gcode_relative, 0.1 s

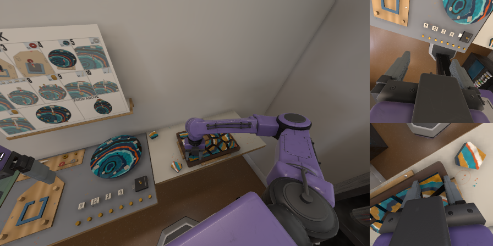R 390 -214 36, -11 5 -99, 41 91 0, 56. L 373 276 312, 0 0 -100, 0 -100 0, 94. Base. Camera 122 -34 630, 62 -30 -72, -43 -90 0

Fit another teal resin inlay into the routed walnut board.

T1 G91 G1 X-0.2 Y0.1 Z1.1 A0.0 B0.0 C0.0 S67.0
